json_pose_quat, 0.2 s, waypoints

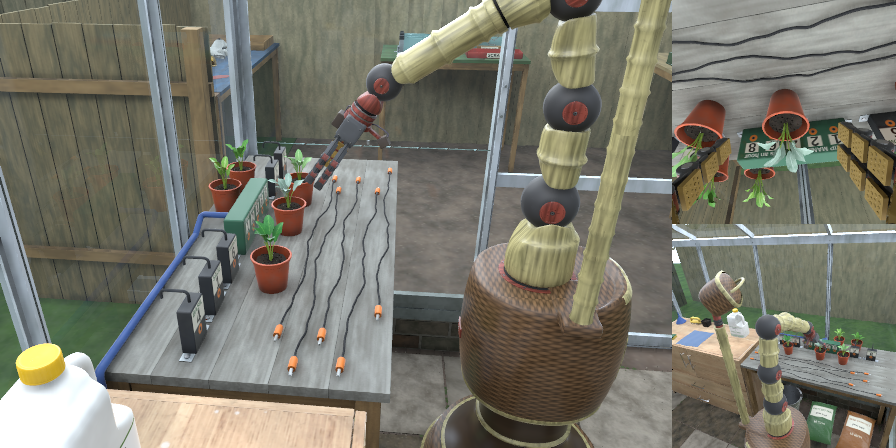R 577 -44 169, 54 -4 -84, 7 100 0, 119. Base. Camera 343 1241 691, 13 -88 -45, -99 -15 0
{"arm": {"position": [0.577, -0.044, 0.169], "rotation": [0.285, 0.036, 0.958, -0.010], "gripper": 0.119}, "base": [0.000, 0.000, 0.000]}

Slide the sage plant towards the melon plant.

{"arm": {"position": [0.607, -0.045, 0.144], "rotation": [0.295, 0.035, 0.955, -0.012], "gripper": 0.112}, "base": [0.000, -0.001, -0.001]}
